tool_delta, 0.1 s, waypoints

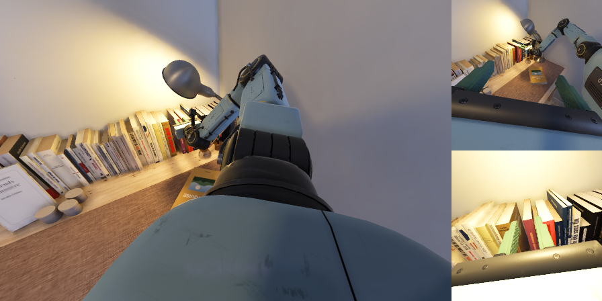R -219 333 652, -56 3 83, 83 1 56, 29. L -425 15 -89, 33 23 92, 92 16 -37, 110. Camera 562, 0 62 79, 100 0 0

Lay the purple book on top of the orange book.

R501500532 L500500500
